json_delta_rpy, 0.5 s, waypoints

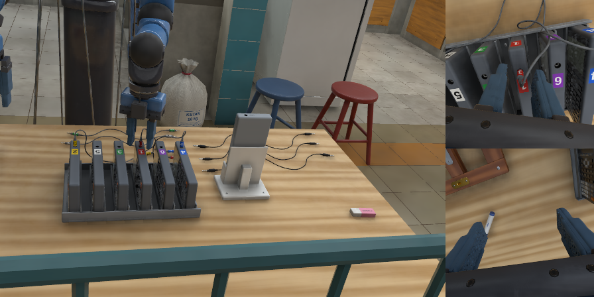R 606 -117 244, 0 0 -100, 0 100 0, 94. L 493 198 112, 0 0 -100, 21 98 0, 34. Camera 1520 210 685, -86 16 -48, 10 98 14

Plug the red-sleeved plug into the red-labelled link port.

{"right": {"position": {"x": -0.3, "y": 0.0, "z": 0.2}}, "left": {"position": {"x": 0.2, "y": 0.0, "z": 64.4}}}
